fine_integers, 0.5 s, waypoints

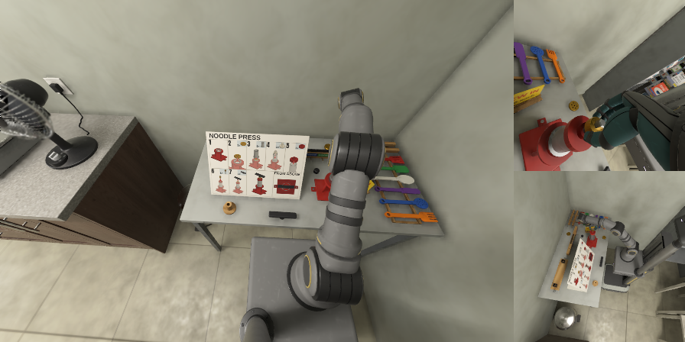R 447 -171 235, 0 0 -100, -90 -43 0, 23, tips 14 21 105, 18 57 105, 3 56 106. Base. Head 3 54. Camera 13 162 737, 59 3 -81, 5 -100 0
44713,-17139,23501,26582,-16710,-9,2304,1364,2078,10462,1776,5687,10533,297,5596,10554,0,0,0,512,9437

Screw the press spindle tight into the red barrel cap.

44854,-17062,23391,30695,-6625,-29,3840,1270,1390,10457,1781,6550,10534,291,6466,10561,-5,0,-1,488,9424
